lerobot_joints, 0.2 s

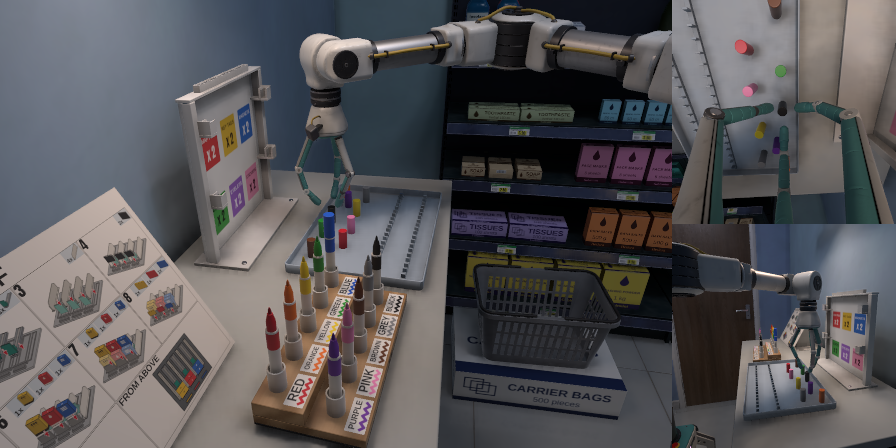R joints 102 45 -97 82 94 -88 71, 697 -323 60, 0 0 -100, 82 -57 0, 37, tips 0 -25 199, 22 12 199, -22 13 199. Torso joints 257. Base. Camera 450 578 487, 22 -86 -46, -97 -24 -3
{"j1.pos": 102.2, "j2.pos": 45.1, "j3.pos": -96.7, "j4.pos": 82.2, "j5.pos": 93.7, "j6.pos": -87.7, "j7.pos": 71.4, "grip.pos": 21, "thumb_x.pos": 0.0, "thumb_y.pos": -24.7, "thumb_z.pos": 199.1, "index_x.pos": 21.6, "index_y.pos": 12.4, "index_z.pos": 199.1, "middle_x.pos": -21.5, "middle_y.pos": 12.6, "middle_z.pos": 199.1, "t1.pos": 257.0, "forward.pos": 0.0, "left.pos": 0.0, "turn_left.pos": 0.0}

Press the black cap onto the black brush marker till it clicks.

{"j1.pos": 100.3, "j2.pos": 45.2, "j3.pos": -97.0, "j4.pos": 82.4, "j5.pos": 92.6, "j6.pos": -85.9, "j7.pos": 71.5, "grip.pos": 9, "thumb_x.pos": 0.0, "thumb_y.pos": -13.7, "thumb_z.pos": 199.1, "index_x.pos": 11.6, "index_y.pos": 7.4, "index_z.pos": 199.1, "middle_x.pos": -11.5, "middle_y.pos": 6.6, "middle_z.pos": 199.1, "t1.pos": 256.9, "forward.pos": -0.1, "left.pos": 0.0, "turn_left.pos": 0.0}
